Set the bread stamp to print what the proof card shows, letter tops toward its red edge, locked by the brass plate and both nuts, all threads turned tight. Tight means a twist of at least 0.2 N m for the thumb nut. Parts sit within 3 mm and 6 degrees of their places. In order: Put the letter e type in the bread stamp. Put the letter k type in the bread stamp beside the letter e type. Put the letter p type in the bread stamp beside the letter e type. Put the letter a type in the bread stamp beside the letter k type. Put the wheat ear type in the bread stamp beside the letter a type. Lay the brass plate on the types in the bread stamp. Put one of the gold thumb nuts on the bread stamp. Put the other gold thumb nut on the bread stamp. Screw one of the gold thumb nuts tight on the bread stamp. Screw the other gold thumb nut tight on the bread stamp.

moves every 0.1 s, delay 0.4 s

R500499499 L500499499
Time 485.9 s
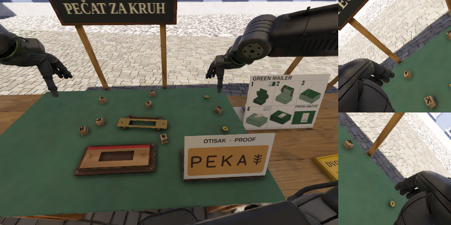C547 R542563353500600500480500598081t513490603i518589604m503590605r489590602l476588586e602504280 L419550330500600500520500402081t513510603i518411604m503410605r489410602l476412586e390503238

hold
Li501500500r500509501l500502501
Lm501500500r500536496l502520506
Li502500500m502500500r502554473l505545497
Lr502545457l506552474
Lr502522461l504535460
Lr501504479
Ll500501487
Ll501500498
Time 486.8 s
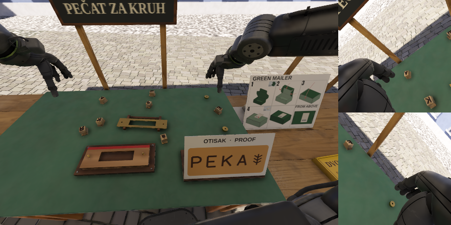C547 R542563353500600500480500598081t513490603i518589604m503590605r489590602l476588586e602504280 L419550330500600500520500402081t513510603i519411604m504410605r489445598l478433591e390503238

Lr500500497l500499498
Ri501500500r500491501l500498501 Lr500500498l501500498
Rm501500500r500464495l502480506 Lr500500498
Ri502500500m502500500r502446473l505455497 Ll500500499
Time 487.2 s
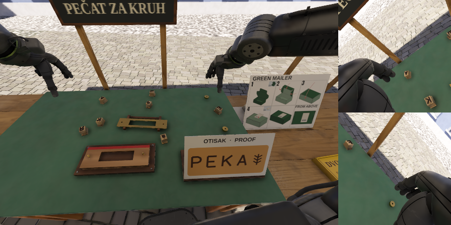C547 R542563353500600500480500598081t513490603i518589604m503590605r489590602l476588586e602504280 L419550330500600500520500402081t513511603i520411604m505410605r492467558l482468553e390503238

Rr502455456l506448474
Rl504465460
Rr501496480
Rl500499487
Rr500500498l501500498
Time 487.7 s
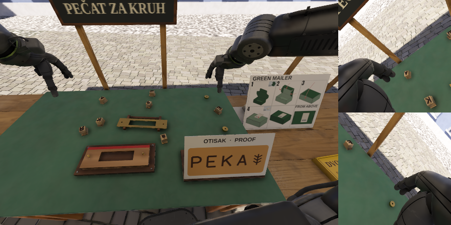C547 R542563353500600500480500598081t513490603i519589604m505590605r490544589l479556590e602504280 L419550330500600500520500402081t513511603i520411604m505410605r492467556l482468551e390503238

Rr500501496l500501498 B500504498
Rr500500498l501500498 B501514494
Rr500500498 L499500498 B503529488
Rr500500499l500500499 B504542483
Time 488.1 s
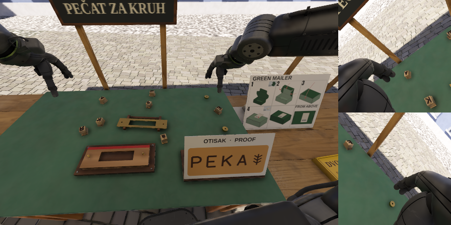C547 R542563353500600500480500598081t513489603i520589604m505590605r492533559l482532553e602504280 L419550330500600500520500402081t513511603i520411604m505410605r492467556l482468550e390503238

B505553479
B506560476
B507563475
B506561475
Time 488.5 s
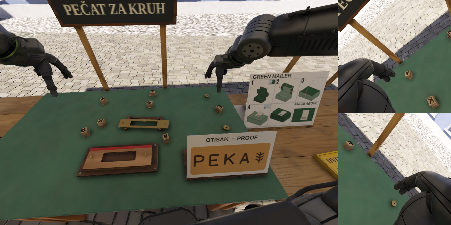C547 R541564353499600500480500598081t513489603i520589604m505590605r492533557l483532551e601504281 L418549330499600500520500402081t513511603i520411604m505410605r492467556l482468550e389503238

B506555477
B505546481
B503535486
B501521492
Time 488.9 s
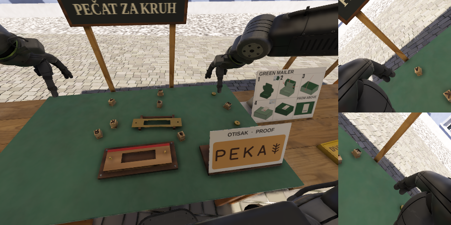C547 R542563353500600500480500598081t513489603i520589604m505590605r492534556l482533550e605504281 L419550330500600500520500402081t513511603i520411604m505410605r492467556l482468550e393503238

hold
hold
hold
hold
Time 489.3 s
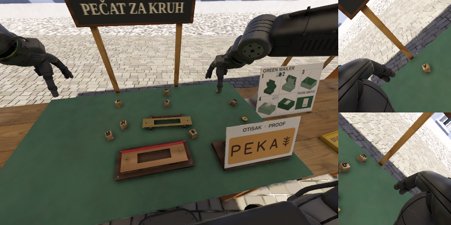C547 R543563353500600500480500598081t513489603i520589604m505590605r492534556l482533550e605504280 L419550330500600500520500402081t513511603i520411604m505410605r492467556l482468550e392502238

hold
hold
hold
hold
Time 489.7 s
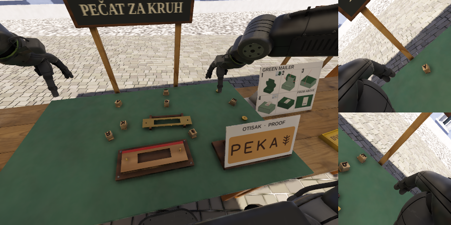C547 R542563353500600500480500598081t513489603i520589604m505590605r492534556l482533550e601504280 L419550330500600500520500402081t513511603i520411604m505410605r492467556l482468550e389502238

hold
hold
hold
hold
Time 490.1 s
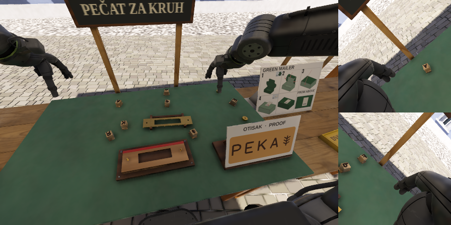C547 R542563353500600500480500598081t513489603i520589604m505590605r492534556l482533550e602504280 L419550330500600500520500402081t513511603i520411604m505410605r492467556l482468550e390503238

L498499498
L494498497501498500500
L487497494501496499500e498501492
L479495491502493499500e497501486
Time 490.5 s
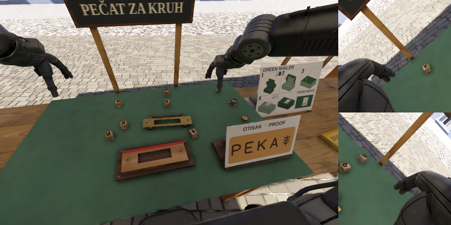C547 R542563353500600500480500598081t513489603i520589604m505590605r492534556l482533550e602504280 L419550330500600500520500402081t513511603i520411604m505410605r492467556l482468550e390503238

L470494488503490498500e495502480
L463493484504487497500e493504474
L457494480504485495500e491507469
L452496476505483494500e490511465
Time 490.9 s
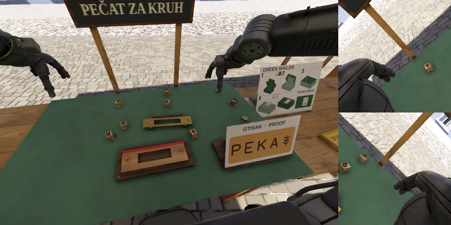C547 R542563353500600500480500598081t513489603i520589604m505590605r492534556l482533550e602504280 L416549329501600501522500403081t513511603i520411604m505410605r492467556l482468550e389503237

L450499472505482492500e489515462
L450504470505481490500e488521460
L453510468505481488500e487527461
L458517469505481485500e487533463
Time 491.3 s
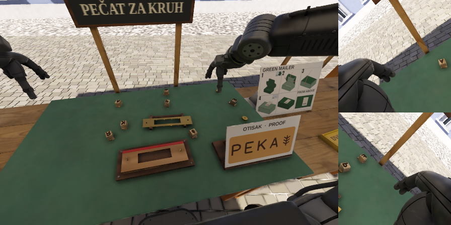C547 R542563353500600500480500598081t513489603i520589604m505590605r492534556l482533550e602504280 L404548324505600505536503407081t513511603i520411604m505410605r492467556l482468550e387504229

L465523472505483483500e487538467
L475529477505485481500e487543473
L486533484504489481500e486547482
L498535493503494482500e486549491
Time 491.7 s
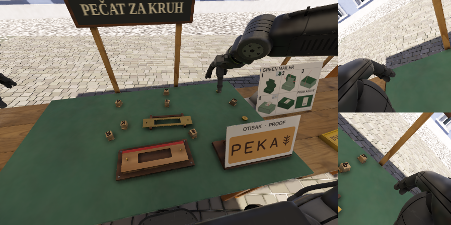C547 R542563353500600500480500598081t513489603i520589604m505590605r492534556l482533550e602504280 L388549315515598514555504417081t513511603i520411604m505410605r492467556l482468550e383511215

L509535502502500485500e486550502
L520532510502505488500e486552513
L530528517501510491500e487547523
L540522523501514493500e488539533
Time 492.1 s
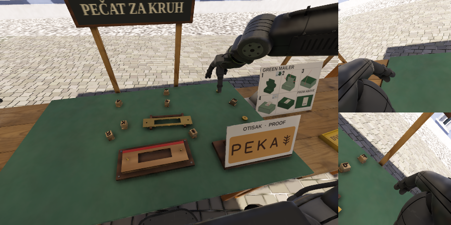C547 R542563353500600500480500598081t513489603i520589604m505590605r492534556l482533550e602504280 L380558308533591524568495427081t513511603i520411604m505410605r492467556l482468550e378525205

L547516527500516497500e492529540
Re500499500 L552509528500518500500e494520545
Re500499500 L553504527499518504500e497509547
Re500500500 L553499525500519508500e499498548
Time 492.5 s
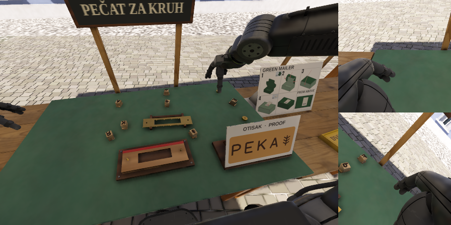C547 R542563353500600500480500598081t513489603i520589604m505590605r492534556l482533550e602504280 L387569311547585524562487423081t513511603i520411604m505410605r492467556l482468550e374542207

L549495521499518511500e503487545
L544492517500517514500e505480542
L537491513499515516500e507473538
L529490510500512518500e508470531
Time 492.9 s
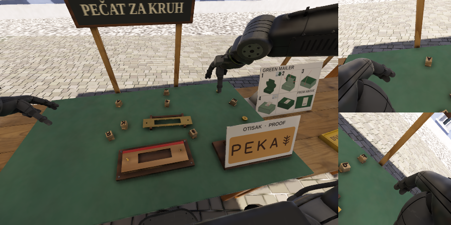C547 R542563353500600500480500598081t513489603i520589604m505590605r492534556l482533550e602504280 L404573321550585513546486412081t513511603i520411604m505410605r492467556l482468550e372550221

L521489507500510518500e510466526
L514488505500508518500e510466519
L508488503500506518500e511466515
L504488502500504517500e511468511
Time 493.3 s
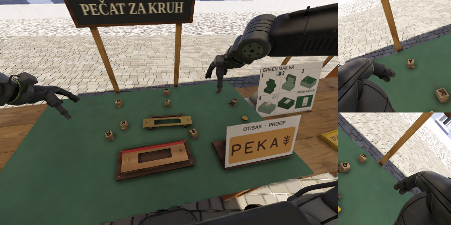C547 R542563353500600500480500598081t513489603i520589604m505590605r492534556l482533550e602504280 L417571326538593503530491405081t513511603i520411604m505410605r492467556l482468550e372545235

L500489501500503515500e510470506
L498490500500502513500e509475504
L496491499500501510500e508479502
L497493499500500508500e506485502
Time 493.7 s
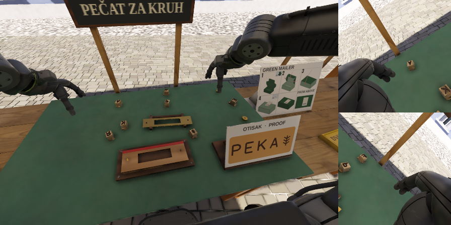C547 R542563353500600500480500598081t513489603i520589604m505590605r492534556l482533550e602504280 L421568328518598500522496403081t513511603i520411604m505410605r492467556l482468550e375533242

L497495499500500505500e504490501
hold
hold
hold
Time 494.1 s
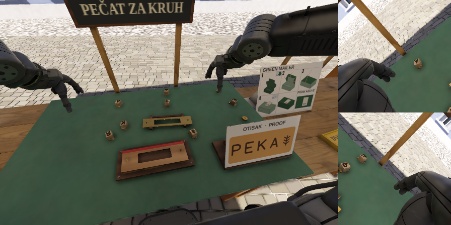C547 R542563353500600500480500598081t513489603i520589604m505590605r492534556l482533550e602504280 L420565329504600500520499402081t513511603i520411604m505410605r492467556l482468550e378525244

hold
hold
L501499498
hold
hold
L500499498
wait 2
